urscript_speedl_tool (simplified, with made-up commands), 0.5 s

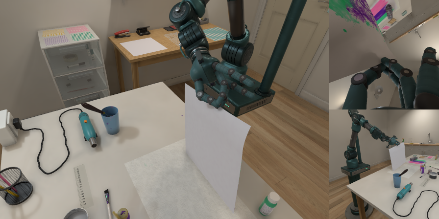R 148 320 427, 22 36 -91, 88 -48 2, 0, tips 0 -5 144, 35 86 142, 12 1 147, -12 0 147, -35 86 142. Camera 667, 1 63 77, 100 -2 0

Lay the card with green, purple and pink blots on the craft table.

speedl(in_tool([-0.032, -0.027, -0.112, 0.34, -0.19, 0.26]), a=5)
rq_move(255)
set_thumb([0.000, 0.000, 0.000])
set_index([0.000, 0.000, 0.000])
set_middle([0.000, 0.000, 0.000])
set_ring([0.000, 0.000, 0.000])
set_little([0.000, 0.000, 0.000])
